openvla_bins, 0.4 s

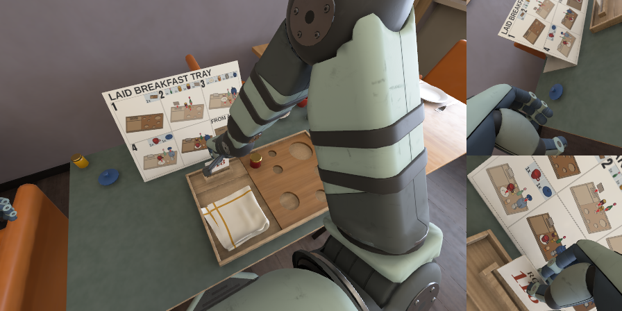R -52 15 620, 0 60 80, -54 -67 50, 0, tips 13 31 104, 18 41 105, 4 41 104, -10 39 102. L -465 141 395, 0 60 80, -23 78 -58, 28, tips 13 -19 104, 17 -60 105, 3 -60 105, -11 -60 102. Base. Head -26 53. Camera 604, 0 -60 -80

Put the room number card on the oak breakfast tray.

128 132 134 128 135 134 0 128 128 128 128 128 128 128 128 128 128 128 128 128 128 128 128 128 128 91 128 128 128 128 128 128 128 128 128 128 128 128 128 128 128 128 128
